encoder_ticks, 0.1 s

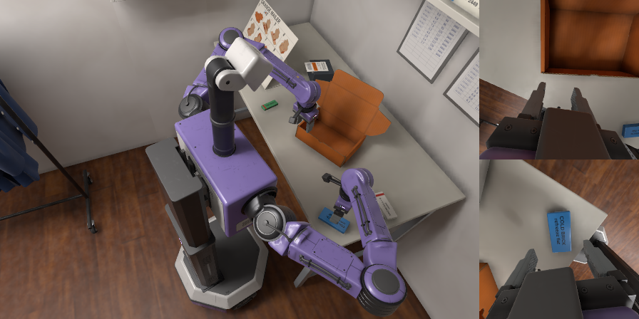R joints 129 73 47 134 -59 -94 146, 374 -260 93, 2 0 -100, -88 -47 -1, 89. L joints 119 34 63 109 -56 -85 102, 488 104 137, 17 2 -98, 13 -99 0, 50. Torso joints 699. Base. Camera -188 -466 1086, 30 48 -82, 86 -52 1
3516,2877,2579,3572,1378,984,3714,89,3399,2437,2768,3293,1412,1083,3206,50,699,0,0,2048

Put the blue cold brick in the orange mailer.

3462,2874,2538,3569,1281,1060,3752,89,3399,2438,2768,3294,1412,1083,3207,50,699,0,0,2048
